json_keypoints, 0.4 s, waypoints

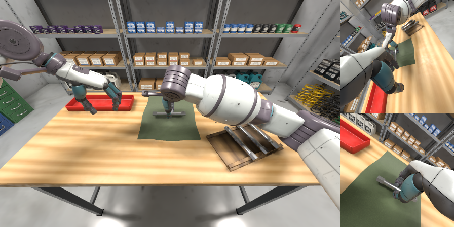R 709 8 27, -2 1 -100, 100 1 -2, 10, tips 21 41 153, 30 71 154, 6 72 154. L 616 253 139, 0 -1 -100, -35 94 -1, 56, tips 21 -20 153, 30 -96 155, 6 -96 155. Base. Head 0 42. Camera 263 0 429, 74 0 -67, 0 -100 0
{"right": {"points": [711.1, 7.0, 147.2, 694.2, 7.6, 27.4, 724.4, 7.9, 27.0], "thumb": [21.4, 40.8, 152.5], "index": [29.5, 70.9, 154.3], "middle": [5.5, 71.8, 153.8]}, "left": {"points": [615.1, 253.8, 259.1, 602.4, 288.6, 138.9, 628.8, 217.5, 139.4], "thumb": [21.3, -20.0, 153.3], "index": [29.7, -96.1, 154.7], "middle": [6.0, -96.3, 154.6]}, "base": [0.0, 0.0, 0.000], "head": [0.002, 0.737]}

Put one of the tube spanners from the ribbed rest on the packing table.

{"right": {"points": [709.9, 7.2, 142.5, 698.7, 7.6, 22.6, 718.6, 7.7, 22.4], "thumb": [22.8, 56.2, 147.8], "index": [29.7, 59.9, 150.6], "middle": [5.9, 66.4, 151.4]}, "left": {"points": [614.9, 253.8, 259.1, 602.3, 288.6, 138.9, 628.7, 217.5, 139.4], "thumb": [21.5, -20.5, 153.1], "index": [29.6, -96.0, 154.2], "middle": [6.0, -95.8, 154.2]}, "base": [0.0, -0.1, 0.000]}
